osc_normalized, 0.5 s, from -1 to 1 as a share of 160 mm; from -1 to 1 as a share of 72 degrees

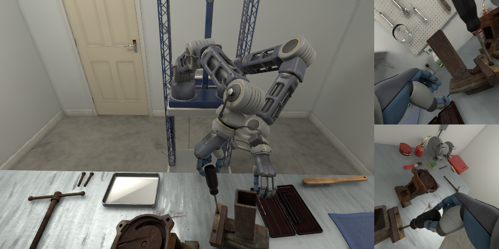R 872 -38 261, 8 17 -98, 20 -97 -15, 14, tips 12 21 104, 13 58 105, 5 38 53, -9 36 47. L 837 134 131, 42 -7 -90, -90 -9 -42, 30, tips 13 -18 105, 18 -61 105, 3 -60 105, -10 -61 102. Camera 1237 -97 667, -82 -1 -57, -2 100 0

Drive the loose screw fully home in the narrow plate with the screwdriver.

[0.001, -0.011, 0.078, -0.008, -0.019, 0.125, 1.00, 0.000, 0.000, 0.000, 0.000, 0.000, 0.000, 0.000, 0.000, 0.000, 0.000, 0.000, 0.000, 0.001, -0.003, 0.003, 0.000, 0.000, 0.000, 0.25, 0.000, 0.000, 0.000, 0.000, 0.000, 0.000, 0.000, 0.000, 0.000, 0.000, 0.000, 0.000]
